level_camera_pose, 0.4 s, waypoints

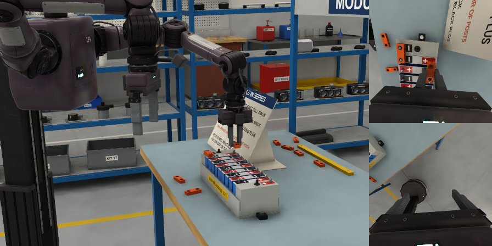R -97 273 1109, 0 100 0, -23 0 -97, 110. L 161 499 1690, -1 100 1, 96 1 28, 19. Base. Camera 638, -1 24 97, 100 3 0
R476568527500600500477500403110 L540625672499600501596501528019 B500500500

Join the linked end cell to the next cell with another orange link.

R476568528 L541628672500600500596500528000
